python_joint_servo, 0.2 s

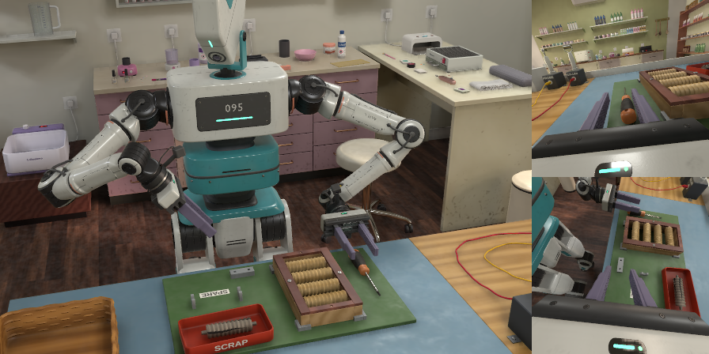R joints 44 51 -34 121 -84 87 -35, 380 -115 167, -2 61 -79, 100 3 0, 43. L joints 46 64 -119 124 -62 -88 -55, 419 283 54, 100 2 -9, 2 -100 0, 52. Torso joints 372. Base. Camera 1748 -248 927, -89 18 -42, 21 98 -3
right.servo_j([0.762, 0.885, -0.594, 2.107, -1.465, 1.510, -0.606])
right.gripper.move(0.043)
left.servo_j([0.803, 1.118, -2.084, 2.167, -1.088, -1.531, -0.964])
left.gripper.move(0.052)
torso.move(0.372)
base.move(0.000, 0.000, 0.000)

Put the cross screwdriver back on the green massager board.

right.servo_j([0.761, 0.886, -0.594, 2.108, -1.465, 1.510, -0.606])
left.servo_j([0.896, 1.300, -2.066, 2.302, -1.018, -1.375, -0.998])
